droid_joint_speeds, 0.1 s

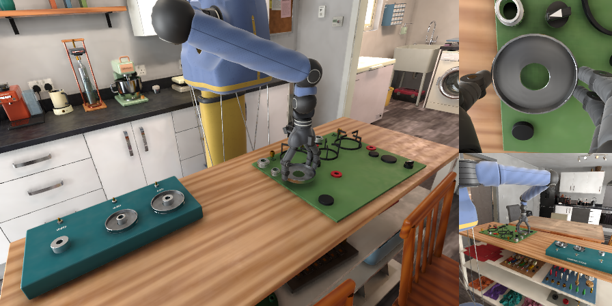R joints 95 36 -117 106 -66 -2 69, 718 -190 59, 0 0 -100, 1 100 -1, 118, tips 0 -73 177, 15 68 178, -15 68 178. Torso joints 825. Base. Camera 1282 -838 584, -76 46 -47, 55 83 -7

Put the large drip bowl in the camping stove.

[0.28, 0.34, -0.03, 0.20, -0.13, 0.16, -0.15, 0.32, 0.000, 0.000, 0.000, 0.000, 0.000, 0.000, 0.000, 0.000, 0.000, -0.036, 0.000, 0.000, 0.00]
